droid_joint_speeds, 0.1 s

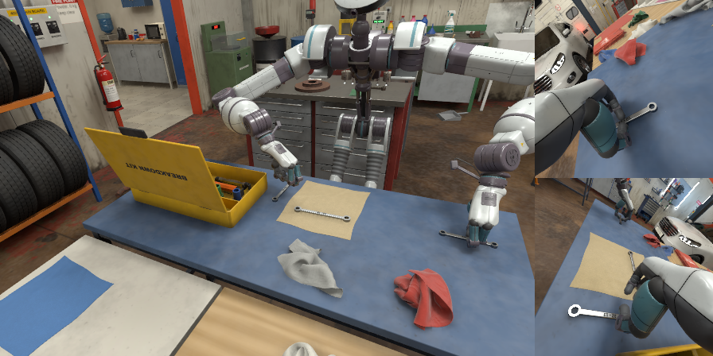R joints 78 51 -59 111 79 -62 -18, 655 -122 46, 0 0 -100, 38 93 0, 13, tips 24 35 133, 26 81 135, 8 55 93. L joints 99 77 -94 105 53 -42 47, 698 479 -1, 0 0 -100, -100 -3 -1, 1, tips 25 -42 133, 27 -71 135, 9 -56 78. Torso joints 456. Base. Camera 1564 294 668, -76 -41 -51, -44 89 -7

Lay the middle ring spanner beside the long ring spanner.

[-0.04, 0.06, 0.03, -0.09, 0.40, -0.13, -0.74, 0.89, 0.000, 0.000, 0.000, 0.000, 0.000, 0.000, 0.000, 0.000, 0.000, 0.00, 0.00, 0.00, 0.00, 0.00, 0.00, 0.00, 1.00, 0.000, 0.000, 0.000, 0.000, 0.000, 0.000, 0.000, 0.000, 0.000, 0.000, 0.000, 0.000, 0.00]
